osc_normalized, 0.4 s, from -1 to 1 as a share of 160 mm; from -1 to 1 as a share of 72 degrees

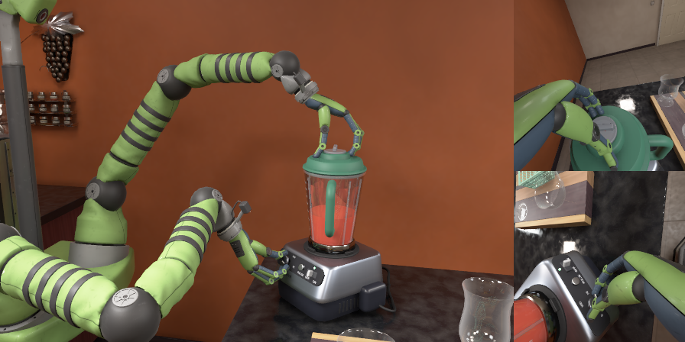R 637 78 126, 66 66 -37, 13 -58 -80, 24, tips 15 22 147, 23 60 144, 6 61 143. L 753 137 399, 12 -24 -96, -96 -29 -4, 73, tips 16 4 144, 23 -83 144, 7 -84 142. Camera 819 -1052 619, -21 95 -22, 98 22 0

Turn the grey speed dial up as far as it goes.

[-0.003, -0.003, 0.001, 0.000, 0.000, 0.000, 0.83, -0.025, -0.141, 0.004, 0.015, 0.087, 0.035, 0.001, 0.042, 0.012, 0.004, -0.007, 0.032, 0.000, 0.000, 0.000, -0.20, 0.006, 0.026, -0.007, 0.006, -0.038, 0.006, 0.005, -0.026, -0.004]
